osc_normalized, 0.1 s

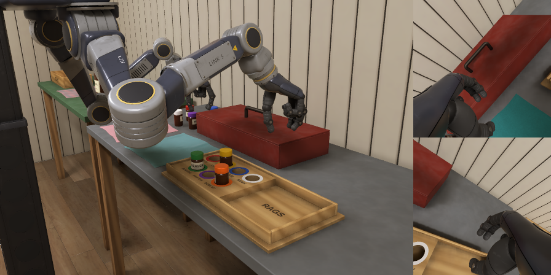R 452 -420 204, 0 0 -100, 98 -20 0, 42, tips 15 18 124, 24 75 125, 6 76 125, -10 40 66, -21 39 60. L 513 54 153, 0 0 -100, -96 29 0, 45, tips 15 -17 124, 24 -77 125, 7 -77 125, -10 -40 66, -21 -39 60. Base. Camera -177 -1068 474, 51 80 -32, 84 -55 -4

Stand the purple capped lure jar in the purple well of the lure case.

[0.000, 0.000, 0.000, 0.000, 0.000, 0.000, 0.12, 0.000, 0.000, 0.000, 0.000, 0.000, 0.000, 0.000, 0.000, 0.000, 0.000, 0.000, 0.000, 0.000, 0.000, 0.000, 0.062, 0.139, 0.000, 0.002, 0.001, 0.049, 0.05, 0.000, 0.000, 0.000, 0.000, 0.000, 0.000, 0.000, 0.000, 0.000, 0.000, 0.000, 0.000, 0.000, 0.000, 0.000, 0.000, 0.000, 0.000]
